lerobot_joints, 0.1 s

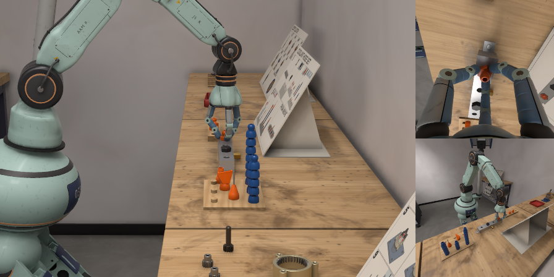R joints -11 24 100 -2 47 32, 468 98 909, -1 0 -100, 95 -33 -1, 22, tips 0 -18 146, 18 8 145, -15 11 146. Torso joints 234. Base. Camera 405 -1854 1410, 1 97 -25, 100 -1 0
{"j1.pos": -11.4, "j2.pos": 23.7, "j3.pos": 100.2, "j4.pos": -2.1, "j5.pos": 47.3, "j6.pos": 31.7, "grip.pos": 15, "thumb_x.pos": 0.0, "thumb_y.pos": -18.3, "thumb_z.pos": 145.6, "index_x.pos": 17.9, "index_y.pos": 7.9, "index_z.pos": 145.3, "middle_x.pos": -15.3, "middle_y.pos": 11.1, "middle_z.pos": 145.6, "t1.pos": 234.2, "forward.pos": 0.0, "left.pos": 0.0, "turn_left.pos": 0.0}

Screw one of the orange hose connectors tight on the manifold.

{"j1.pos": -11.5, "j2.pos": 23.7, "j3.pos": 100.1, "j4.pos": -2.5, "j5.pos": 47.2, "j6.pos": 60.1, "grip.pos": 5, "thumb_x.pos": 0.0, "thumb_y.pos": 1.8, "thumb_z.pos": 134.6, "index_x.pos": -9.7, "index_y.pos": -1.8, "index_z.pos": 128.4, "middle_x.pos": 6.7, "middle_y.pos": -8.8, "middle_z.pos": 128.6, "t1.pos": 234.3, "forward.pos": 0.0, "left.pos": 0.1, "turn_left.pos": 0.0}
